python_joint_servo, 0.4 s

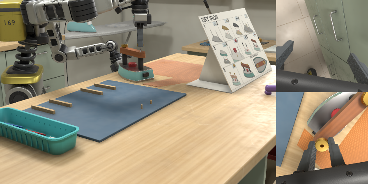R joints 98 54 -86 97 96 -100 -131, 458 -270 1052, 0 0 -100, 9 100 0, 25. L joints 8 22 -13 100 -145 80 -150, 445 195 762, 29 -30 -91, 19 -91 36, 110. Torso joints 430. Base. Camera 229 -1784 1316, 14 95 -29, 99 -15 -2
right.servo_j([1.702, 0.941, -1.494, 1.691, 1.671, -1.743, -2.291])
right.gripper.move(0.025)
left.servo_j([0.138, 0.377, -0.228, 1.740, -2.525, 1.401, -2.613])
left.gripper.move(0.110)
torso.move(0.430)
base.move(0.000, 0.000, 0.000)

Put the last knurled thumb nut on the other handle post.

right.servo_j([1.684, 0.942, -1.498, 1.695, 1.658, -1.725, -2.292])
right.gripper.move(0.009)
